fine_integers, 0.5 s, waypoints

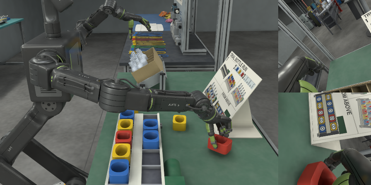R 687 -244 49, 24 -20 -95, 62 78 -1, 54, tips 15 12 125, 23 81 125, 6 81 126, -10 40 62, -21 40 56. L 375 414 335, 29 10 -95, -89 -32 -31, 96, tips 15 12 123, 21 -106 124, 4 -106 125, -13 -107 122, -28 -104 102. Base. Camera 412 -1179 654, -3 92 -39, 100 2 -2
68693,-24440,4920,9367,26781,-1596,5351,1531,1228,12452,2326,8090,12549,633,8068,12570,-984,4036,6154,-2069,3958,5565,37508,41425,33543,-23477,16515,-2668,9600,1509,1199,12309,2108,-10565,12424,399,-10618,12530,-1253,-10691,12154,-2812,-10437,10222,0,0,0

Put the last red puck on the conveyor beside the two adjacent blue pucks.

61975,-29864,11366,12998,25415,-2123,3856,1609,3664,12058,2232,6898,12443,604,6773,12226,-977,4123,5708,-2112,4064,5229,37421,41377,33616,-23460,16505,-2678,9600,1509,1199,12309,2108,-10564,12424,399,-10618,12530,-1252,-10690,12154,-2812,-10437,10222,3,20,-1
